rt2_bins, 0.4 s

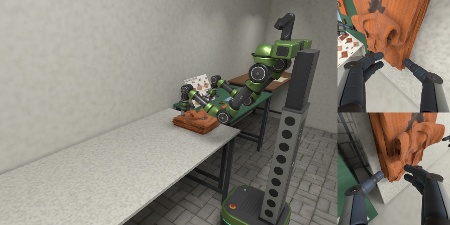R 647 -156 951, 18 62 -76, -1 78 63, 44, tips 0 -31 146, 12 30 147, -12 30 147. L 632 173 963, 23 -60 -76, -4 78 -63, 44, tips 0 31 145, 12 -30 147, -12 -30 147. Base. Camera -377 1723 1670, 57 -74 -36, -79 -62 3

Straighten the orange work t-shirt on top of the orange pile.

0 115 141 123 136 134 132 172 128 129 128 128 128 128 128 128 128 117 113 122 120 132 123 180 128 126 128 128 129 128 128 129 128 128 128 128
